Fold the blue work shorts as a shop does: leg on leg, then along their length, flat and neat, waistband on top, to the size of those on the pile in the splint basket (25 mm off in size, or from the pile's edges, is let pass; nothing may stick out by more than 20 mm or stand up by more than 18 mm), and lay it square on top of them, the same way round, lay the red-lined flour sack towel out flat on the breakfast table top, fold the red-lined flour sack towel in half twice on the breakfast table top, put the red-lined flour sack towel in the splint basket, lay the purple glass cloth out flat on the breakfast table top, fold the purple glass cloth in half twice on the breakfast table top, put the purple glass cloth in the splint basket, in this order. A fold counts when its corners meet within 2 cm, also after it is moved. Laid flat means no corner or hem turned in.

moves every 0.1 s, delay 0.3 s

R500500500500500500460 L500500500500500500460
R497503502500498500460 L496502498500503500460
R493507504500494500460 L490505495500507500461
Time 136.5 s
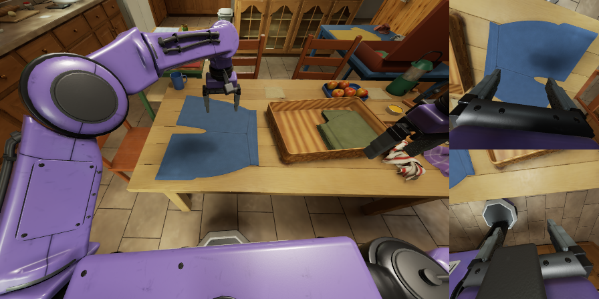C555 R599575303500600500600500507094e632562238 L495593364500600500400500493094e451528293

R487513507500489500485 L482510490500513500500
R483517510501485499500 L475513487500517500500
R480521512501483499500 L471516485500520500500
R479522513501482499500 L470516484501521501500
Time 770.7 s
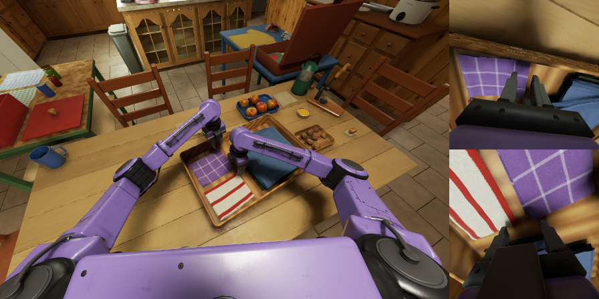C555 R512659337498600499466500594070e589603301 L488649363507600499583494555029e431603299

R496499502498521500500e496501501 L486490491
R496500502498521500500 L486491491
R496500503498522500500 L485492490
R495500503499522500500 L485492490
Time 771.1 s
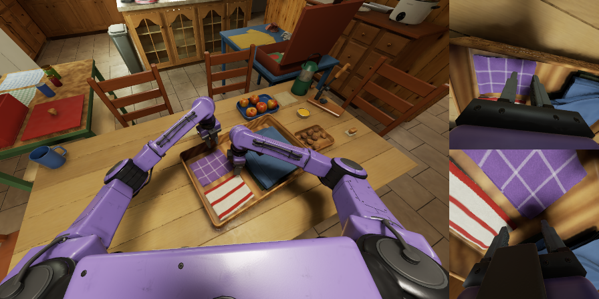C555 R511658337497600498495502600070e588603301 L482643360508600499583494555029e425603298

R495500503499521500500 L486492489
R494499503499521501500e496500502 L486492488
R494500503498521501500e496500502 L485492488
R494500503498522501500e495501502 L484493487
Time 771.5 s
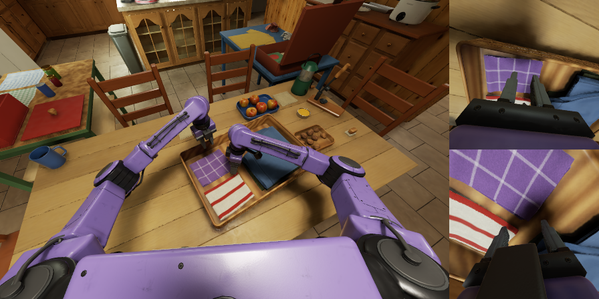C555 R510658338496600497522504598070e587603302 L477640357508600499583494555029e418603297

R494500504498522500500e494499503 L483493486
R493500504499522500500e494499503 L481493485
R492501504498521500500e493500503 L480492483
R491502504498520501500e492500503 L477492481e470490489
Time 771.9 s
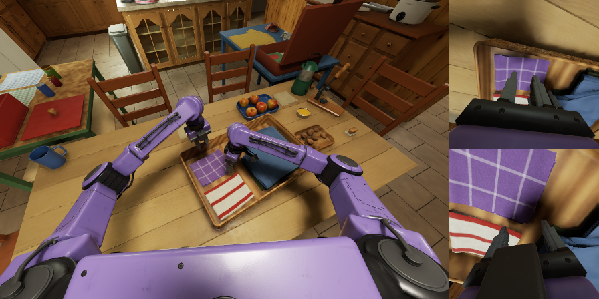C555 R507658340495600496546506589070e585602303 L472638353508600499583494555029e412602295

R491504505497519501500e491501503 L476492479
R491506506498518501500e491502502 L476492478
R490510505498517500500 L477493477
R489513505498515500500 L478493477
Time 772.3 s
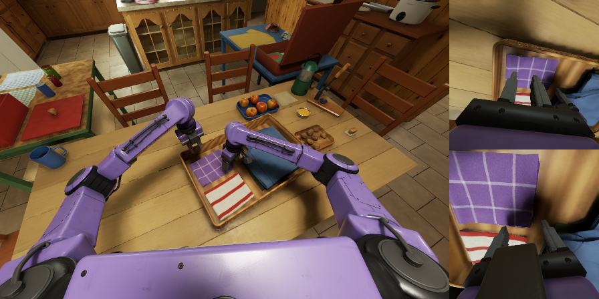C555 R505658341493600495567508574070e583602304 L465635346507600499583494555029e403601291

R491515504499512500500 L482495482
R494513503500507501500 L488496488
R497509501
L499499498
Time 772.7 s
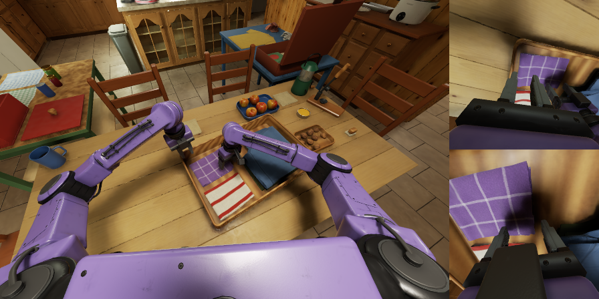C555 R502661343492600494579510560070e579603305 L458633339508600499583494555029e393598285

R500501500500500500500
hold
hold
R499500499499500501500
